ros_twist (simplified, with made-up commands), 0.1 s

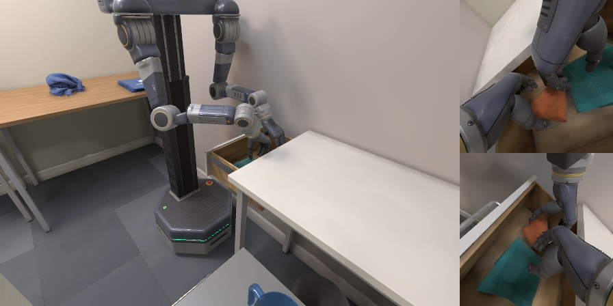R 428 72 792, 0 -8 -100, 1 100 -8, 35, tips 15 21 124, 21 72 126, 4 72 126, -13 72 122, -28 74 109. L 430 175 783, 0 0 -100, -100 0 0, 77, tips 15 0 124, 21 -93 125, 4 -93 125, -13 -94 122, -28 -95 107. Base. Camera 942 -556 1313, -62 57 -54, 67 74 1

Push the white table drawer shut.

right_twist: {linear: {x: -0.041, y: -0.023, z: 0.150}, angular: {x: 0.15, y: -0.06, z: -0.22}}
right_gripper: {position: 0.035}
right_thumb: {thumb_x: 0.000, thumb_y: 0.000, thumb_z: 0.000}
right_index: {index_x: 0.000, index_y: 0.000, index_z: 0.000}
right_middle: {middle_x: 0.000, middle_y: 0.000, middle_z: 0.000}
right_ring: {ring_x: 0.000, ring_y: 0.000, ring_z: 0.000}
right_little: {little_x: 0.000, little_y: 0.000, little_z: 0.000}
left_twist: {linear: {x: -0.024, y: 0.035, z: 0.213}, angular: {x: 0.00, y: 0.00, z: 0.00}}
left_gripper: {position: 0.078}
left_thumb: {thumb_x: 0.000, thumb_y: 0.000, thumb_z: 0.000}
left_index: {index_x: 0.000, index_y: 0.000, index_z: 0.000}
left_middle: {middle_x: 0.000, middle_y: 0.000, middle_z: 0.000}
left_ring: {ring_x: 0.000, ring_y: 0.000, ring_z: 0.000}
left_little: {little_x: -0.001, little_y: -0.010, little_z: 0.001}
cmd_vel: {linear: {x: 0.000, y: 0.000}, angular: {z: 0.00}}
